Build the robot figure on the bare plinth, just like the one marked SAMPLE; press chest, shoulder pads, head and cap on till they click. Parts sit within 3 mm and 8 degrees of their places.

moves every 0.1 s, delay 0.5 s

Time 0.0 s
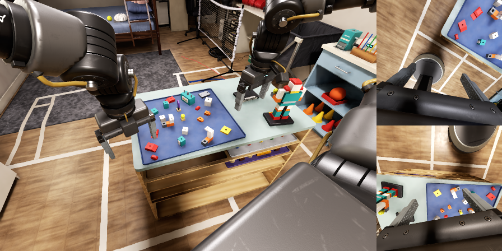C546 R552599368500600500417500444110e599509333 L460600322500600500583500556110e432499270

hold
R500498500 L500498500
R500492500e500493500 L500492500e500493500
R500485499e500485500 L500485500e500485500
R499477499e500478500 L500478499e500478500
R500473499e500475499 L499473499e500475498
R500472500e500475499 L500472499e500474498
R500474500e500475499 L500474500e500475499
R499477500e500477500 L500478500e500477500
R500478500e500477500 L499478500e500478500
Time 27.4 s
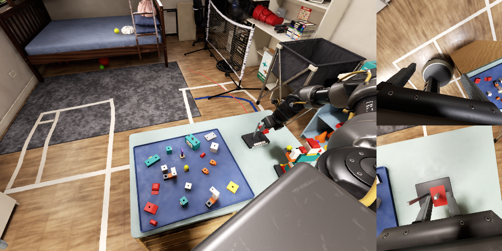C546 R599678406490594532595500530033e611568338 L383626255501600501547499588110e351529210

hold
R499502500
hold
hold
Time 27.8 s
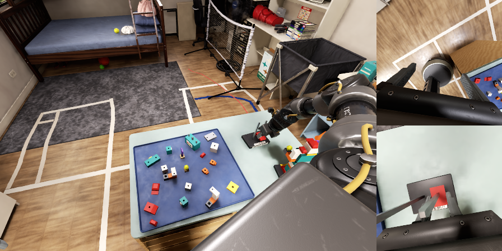C546 R599688406490594533595500530033e606575341 L383626255501600500547499589110e351529210

hold
R499500500500499500510
R499500500500499500507
hold
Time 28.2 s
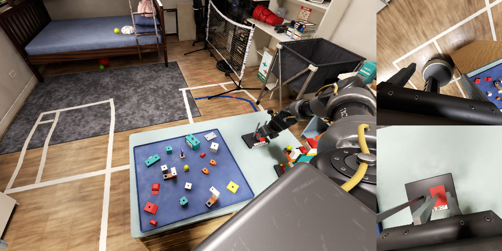C546 R599690406490594533595500530033e605576341 L383626255501600500547499589110e351529210

hold
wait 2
R501493499
R501481499
R500464500
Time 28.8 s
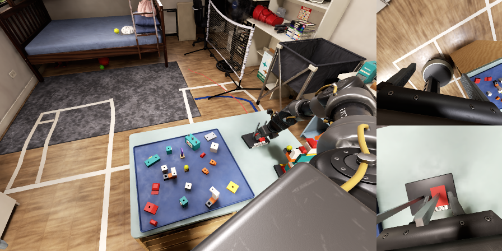C546 R599690406490594533595500531040e605576341 L383626255501600500547499588110e351529210

R500449500
R500438500
R500433500499501500500
R493435496499502500500
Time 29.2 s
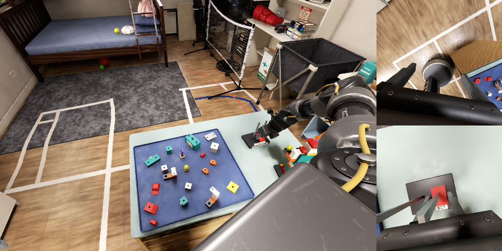C546 R599687405490594533595500531040e607573340 L383626255501600500547499589110e351529209

R482441489499504500500
R468459479499506500500
R455482470499507500500
R447503465499507500519
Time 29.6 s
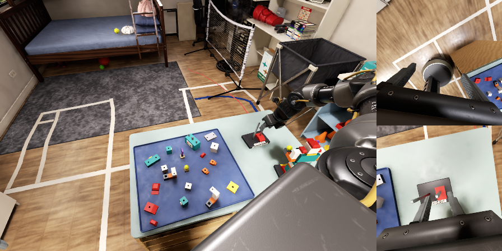C546 R599664406490594533595499530040e617562333 L383626255501600500547499589110e351529210

R444513464500507500500
R444516463500507500500
R444516463499507500500
R445516463499507501500
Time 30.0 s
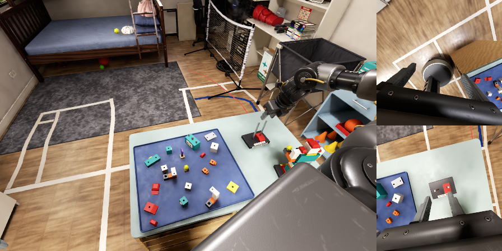C546 R585647396493594533597500522040e623559327 L383626255501600500547499589110e351529210

R445516463499507501500e461506534
R446516463499507500500e450507538
R445515464500507500500e441510540
R445517463500507500500e430515538
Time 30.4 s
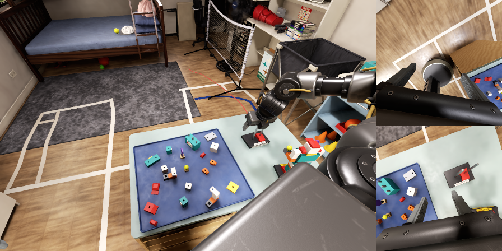C546 R565652383496594534599499513059e617560333 L383626255500600500547499588110e351529210

R445516463499507500500
R445516463499507500500
R446516463499507500500e404511521
R445516463500507500500e394504513
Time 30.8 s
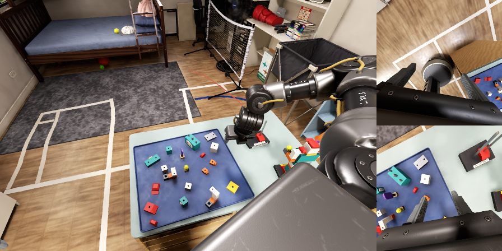C546 R543659368499594534600500504059e598563348 L383626255500600500547499589110e351529210

R445515464500507500500e392501501
R445515463500507500500e397503489
R445516462500507500500e406508480
R445516462499507500500e415507472
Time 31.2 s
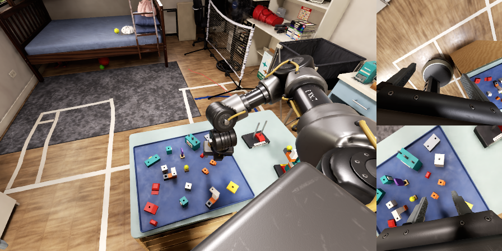C546 R521666353502594533600500494059e564570360 L383626255500600500547499589110e351529210

R445516463499507500500e424508466
R445515463500507500500e434512463
R446516463500507500500e444516461
R448516464500507500500e450514459
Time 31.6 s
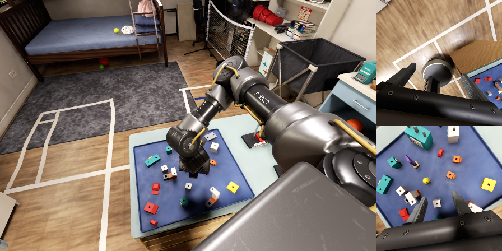C546 R499672339505594533599500485059e523571357 L383626255501600500547499589110e352529210

R452516467500506500500e458513460
R461515473499505501500e470515466
R472516481499504501500e481514475
R484513489e489510484
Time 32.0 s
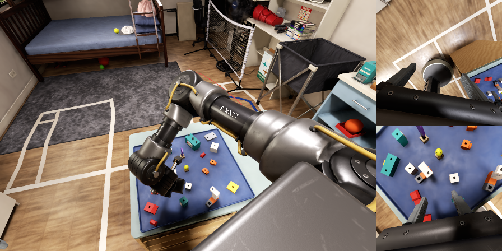C546 R474680322509594532596500474059e495576342 L383626255501600500547499589110e351529210

Re496506492
R499501499
hold
R500500500
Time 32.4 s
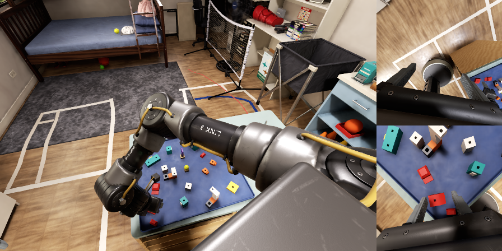C546 R461685313511595531595499467059e482582329 L383626255501600500547499589110e352529210

R500501500
R500507500
R501513500501501500500
R501516501
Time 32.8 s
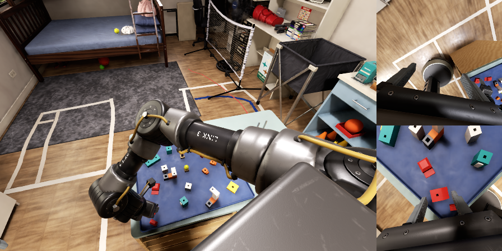C546 R459687311511595530594500467059e480583327 L383626255501600500547499588110e351529210

R500516500
R500512500
R500507500500500500460
R501503500500500500460
R501502500500500500460
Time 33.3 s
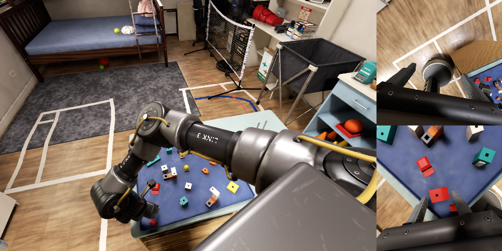C546 R459690311511594531594500466059e480587325 L383626255501600500547499589110e351529210

R500501500500500500490
R500499500500500500490
R500488500500500500490
R502475502500501500500
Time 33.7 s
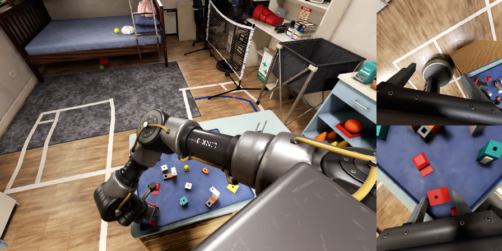C546 R459695312511594531594500466049e481589324 L383626255501600500547499589110e351529210

R509459506500504500500
R519451513500508500500e505456523
R533456524500510500500e515453531
R545468533499511499500e527459536
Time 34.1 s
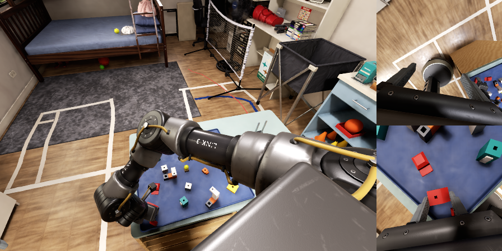C546 R459692311511594531594500466048e481588324 L383626255501600500547499589110e351529210

R554480538499511499500e539471539
R556486540500511500500
R557490540500511500500
R556490539500511499500
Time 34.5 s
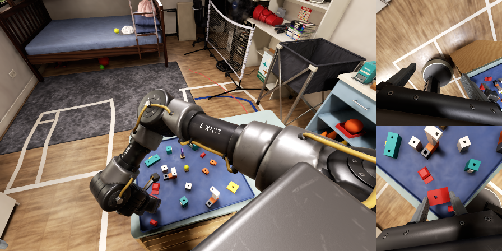C546 R466676316513594530591501458048e483573334 L383626255501600500547499588110e351529210

R557489539500511499500
R557489539500511500500e563481525
R555489539500511500500e564481520
R555489539500511500500e572488516
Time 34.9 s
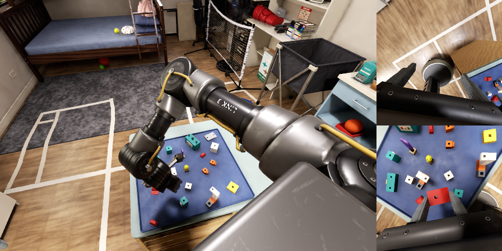C546 R490669334518595527582501443048e502564349 L383626255501600500547499588110e351529210

R555490539500511499500e576496510
R556489540500510499500
R556489539501510500500
R555490538501511500500
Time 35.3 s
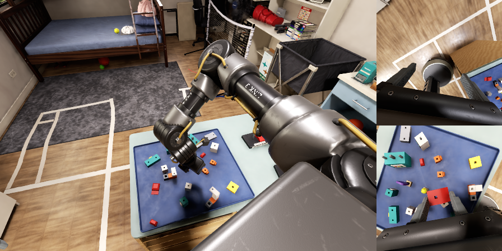C546 R510665348521595524574500433048e527557360 L383626255501600500547499588110e351529210

R555489538501511500500
R554489539500510500500e559502486
R555489539500510500500
R557490539500511499500
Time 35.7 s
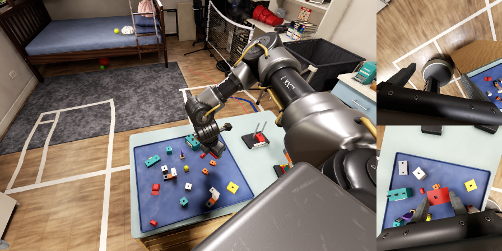C546 R532662364525595521564500423048e557555362 L383627255501600500547499588110e351530210

R555489539501511499500
R553489538501510500500
R550490536501510500500
R545493532501509500500
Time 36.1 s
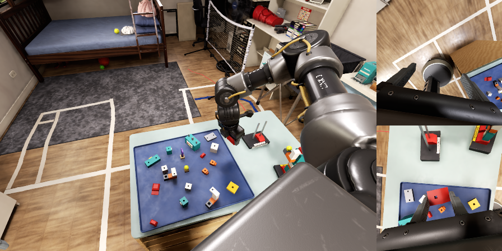C546 R558656381528595516550500413048e581554356 L383626255501600500547499589110e351530210

R536500525501507499500
R525504518501505499500
R512504510
hold
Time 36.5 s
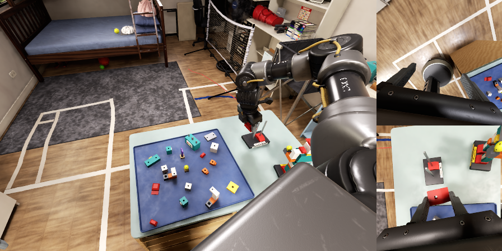C546 R577653395530595512538500407048e592554352 L383626255501600500547499588110e351530210

R499500500500500500500
hold
hold
R500504500e500506500
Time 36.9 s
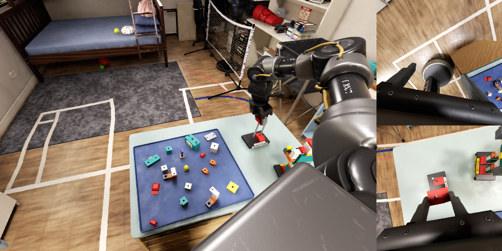C546 R588654402531594510531500405048e592555351 L383626255501600500547499589110e351529210

R499509500e499509500
R500510499e500510500
R499508500e499506500
R500507499e499506501
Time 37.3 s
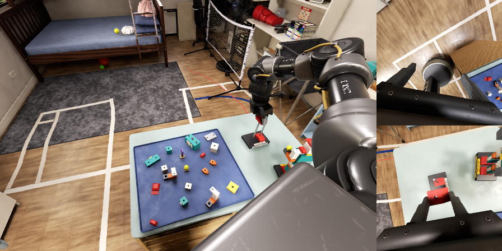C546 R588654403531594510531500405048e592555352 L383626255501600500547499589110e351530210

R500506500
R500504500
hold
hold
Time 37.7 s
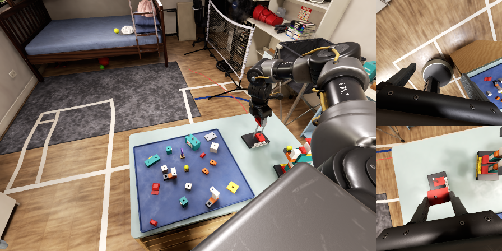C546 R588657402531594510531500405048e592559352 L383626255501600500547499588110e351529210

hold
R500506499
R500513499
R500522500
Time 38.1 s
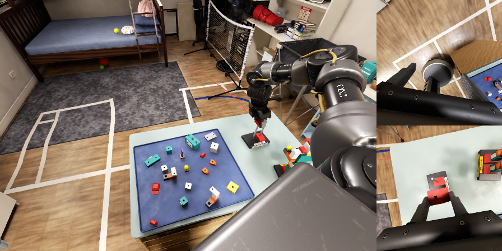C546 R588659403531594510531500405048e592560352 L383626255501600500547499589110e351529210

R499529500
R499536500
R499540500
R500544499
R500542499
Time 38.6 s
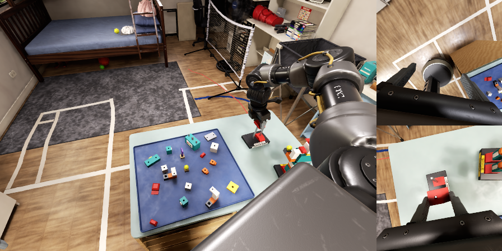C546 R588663403531595510531500405048e590562353 L383626255501600500547499588110e351529210

R500532500
R499522500
R499513499
R500508499
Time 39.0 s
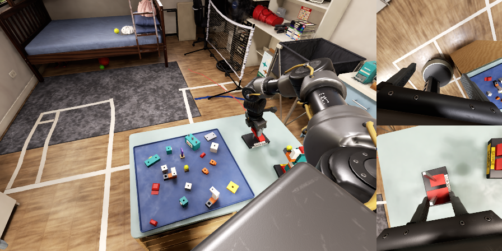C546 R588682402531594510531500405048e584572354 L383626255501600500547499589110e351529210

hold
hold
hold
R499500500499500500510
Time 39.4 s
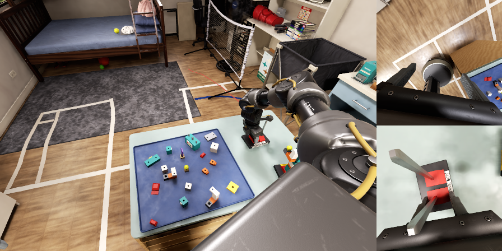C546 R588690402531594510531500405048e579580354 L383626255501600500547499589110e351529210

R499500500499500500507
hold
hold
R500498500
R499488500501499500500
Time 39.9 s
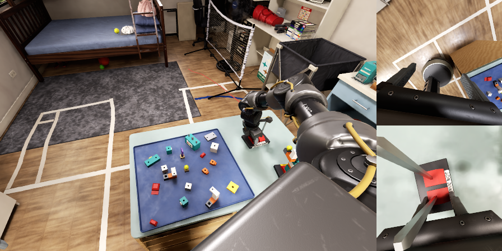C546 R588691402531594510531500405048e578581354 L383626255501600500547499589110e351529210

R494478499501496500500
R475477496500490500500
R454481493499483500500
R439486491500478500500
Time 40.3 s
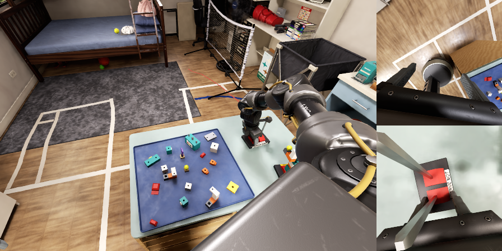C546 R588691402531595510531499405055e578581354 L383626255501600500547499588110e351529210

R435489491500477500488
R434491491500477500500
R434491491500476500500
R435491490500476499500
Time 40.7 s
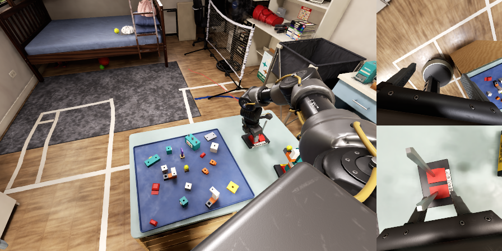C546 R581683402530594513539500408055e581574355 L383626255500600500547499588110e351529210

R433491490500476500500
R433491490500477500500e464496507
R433491490500477500500e462495506
R434492490500477500500e459494505
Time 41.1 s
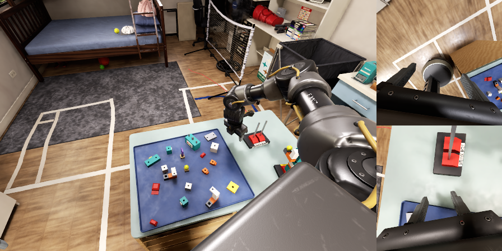C546 R552678397524594523570500428043e574571358 L383626255501600500547499589110e351529210

R433492489500476500500
R434491489500476500500
R433491489500476500500
R433494490500477500500
